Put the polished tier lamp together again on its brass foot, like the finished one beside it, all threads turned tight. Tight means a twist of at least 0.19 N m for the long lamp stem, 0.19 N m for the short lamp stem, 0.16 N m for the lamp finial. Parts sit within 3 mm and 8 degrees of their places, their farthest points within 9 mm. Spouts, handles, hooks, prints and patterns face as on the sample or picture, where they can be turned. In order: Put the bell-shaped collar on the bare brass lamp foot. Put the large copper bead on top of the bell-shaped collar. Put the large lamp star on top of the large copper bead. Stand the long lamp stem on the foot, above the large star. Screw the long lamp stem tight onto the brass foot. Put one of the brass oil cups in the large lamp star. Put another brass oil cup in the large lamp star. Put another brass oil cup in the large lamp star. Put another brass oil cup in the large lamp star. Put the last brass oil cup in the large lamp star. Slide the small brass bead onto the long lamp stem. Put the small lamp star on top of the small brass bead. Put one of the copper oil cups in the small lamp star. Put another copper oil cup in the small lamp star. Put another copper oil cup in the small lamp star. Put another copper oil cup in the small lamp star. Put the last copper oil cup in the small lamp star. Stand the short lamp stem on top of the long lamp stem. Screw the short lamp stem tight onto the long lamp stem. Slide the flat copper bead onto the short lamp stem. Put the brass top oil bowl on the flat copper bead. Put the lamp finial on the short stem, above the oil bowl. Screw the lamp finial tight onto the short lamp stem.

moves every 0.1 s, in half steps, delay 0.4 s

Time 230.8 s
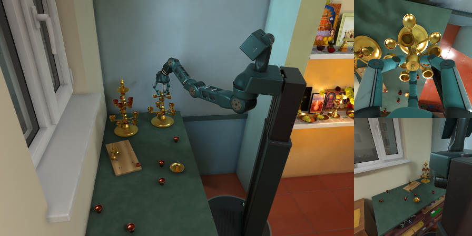C532 R479701653499600500597501477038t500471652i524514652m477513652e535667601

R499462498
R500440496t500499501
R500432489i501500501
R500440472500496500500
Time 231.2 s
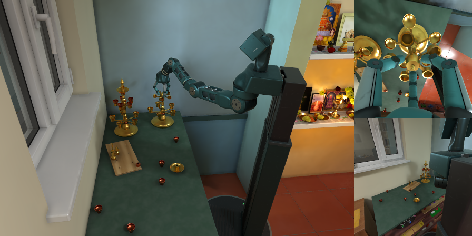C532 R479701653500600500597500477044t500470652i526515652m474515652e535667601

R501464452500494500500
R504498432499492498500
R507522418499492498500
R513544411499490498500
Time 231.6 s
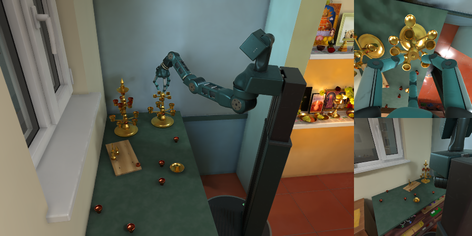C532 R479688651499600500597501478045t500469653i527515652m474515652e534660601

R519556411500490500500
R525564415497490499500
R526568419497492499500
R530572424497492499500
